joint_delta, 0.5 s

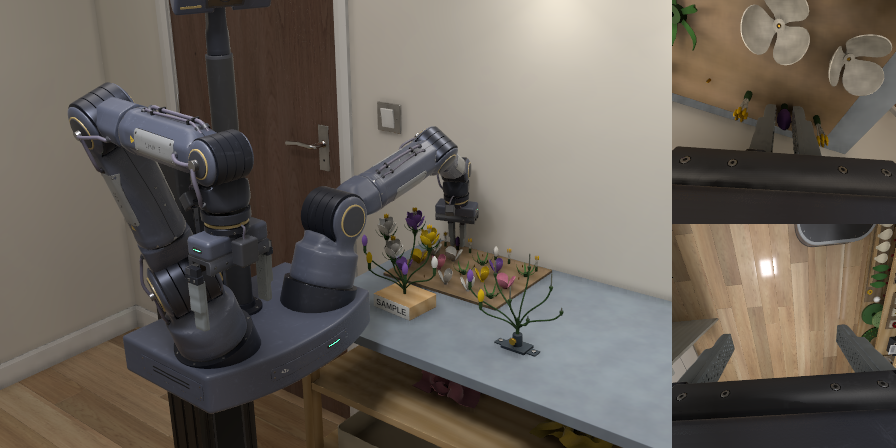R joints 23 -2 18 92 -19 89 -5, 358 -336 416, 0 0 -100, 0 100 0, 110. L joints 86 59 -37 45 40 57 -6, -44 821 34, -5 13 -99, -95 -31 0, 17. Torso joints 575. Base. Camera 1239 -1063 973, -63 68 -36, 74 67 -4

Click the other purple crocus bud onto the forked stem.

L503498505503504497494491 B500500500
